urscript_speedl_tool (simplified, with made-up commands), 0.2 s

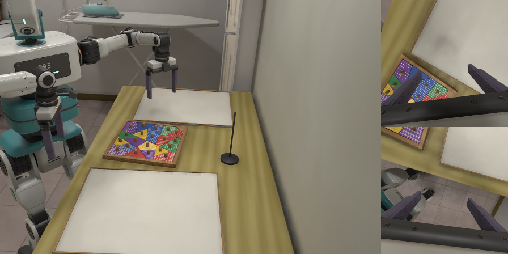R -455 687 1011, 1 100 0, 10 0 -100, 128. L -110 687 1487, 0 100 0, 80 0 60, 128. Base. Camera 832, 2 51 86, 100 -4 0

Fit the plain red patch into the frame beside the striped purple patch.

halt
